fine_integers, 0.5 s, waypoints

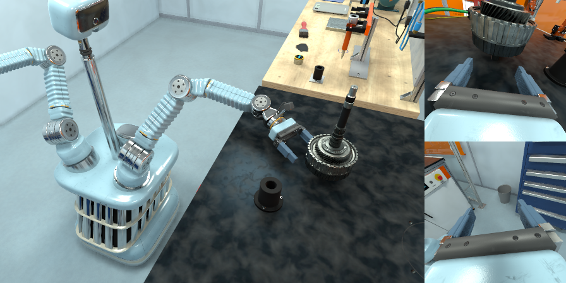R 330 -265 923, 77 51 -38, 56 -83 2, 94. L -9 849 888, 51 83 -23, 85 -52 0, 94. Camera 785 865 1603, -68 -30 -67, -39 92 -1
33019,-26507,92255,-22704,-7169,-15265,9400,-868,84927,88781,-18089,-10156,-14360,9400

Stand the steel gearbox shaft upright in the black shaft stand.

33038,-26477,92256,-22711,-7159,-15259,9400,3021,90675,88530,-17506,-10157,-14543,9400
